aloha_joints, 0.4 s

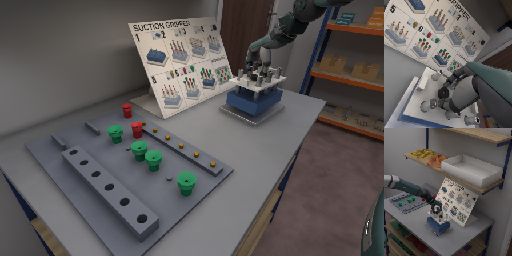R joints 17 7 114 22 0, 558 -135 135, 0 0 -100, 96 -29 0, 17, tips 12 24 124, 20 67 125, 6 45 70. Torso joints 480. Base. Camera 224 507 365, 57 -62 -54, -71 -70 5
[0.293, 0.126, 1.990, 0.381, -0.002, 0.18, 0.012, 0.024, 0.124, 0.020, 0.067, 0.125, 0.006, 0.045, 0.070, 0.480, 0.000, 0.000, 0.000]

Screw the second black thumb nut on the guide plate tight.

[0.293, 0.126, 1.990, 0.381, -0.002, 0.00, 0.008, 0.041, 0.123, 0.026, 0.051, 0.122, 0.006, 0.045, 0.069, 0.480, 0.000, 0.000, 0.000]
